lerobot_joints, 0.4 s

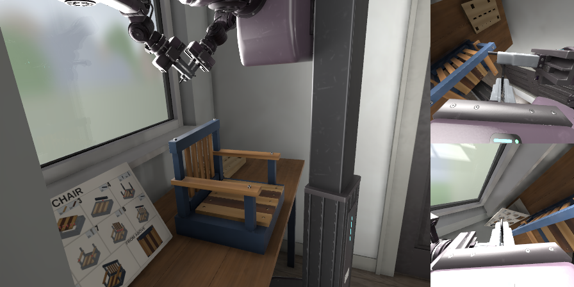R joints 122 33 -124 128 -20 -6 23, 410 70 523, 24 67 -70, -25 -66 -71, 4. L joints 91 66 -87 123 -61 36 -41, 359 94 532, -24 -66 -71, -24 -66 71, 4. Torso joints 944. Base. Camera -313 734 546, 64 -71 -29, -76 -65 -7
{"right_j1.pos": 121.5, "right_j2.pos": 32.7, "right_j3.pos": -123.6, "right_j4.pos": 128.1, "right_j5.pos": -20.1, "right_j6.pos": -6.1, "right_j7.pos": 22.8, "right_grip.pos": 4, "left_j1.pos": 91.4, "left_j2.pos": 66.0, "left_j3.pos": -87.4, "left_j4.pos": 123.3, "left_j5.pos": -60.9, "left_j6.pos": 36.4, "left_j7.pos": -41.5, "left_grip.pos": 4, "t1.pos": 944.4, "forward.pos": 0.0, "left.pos": 0.0, "turn_left.pos": 0.0}

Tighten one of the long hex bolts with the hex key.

{"right_j1.pos": 121.5, "right_j2.pos": 32.7, "right_j3.pos": -123.6, "right_j4.pos": 128.1, "right_j5.pos": -20.1, "right_j6.pos": -6.2, "right_j7.pos": 22.8, "right_grip.pos": 0, "left_j1.pos": 91.8, "left_j2.pos": 66.4, "left_j3.pos": -87.3, "left_j4.pos": 123.1, "left_j5.pos": -61.5, "left_j6.pos": 37.0, "left_j7.pos": -42.0, "left_grip.pos": 19, "t1.pos": 944.4, "forward.pos": 0.0, "left.pos": 0.0, "turn_left.pos": 0.0}
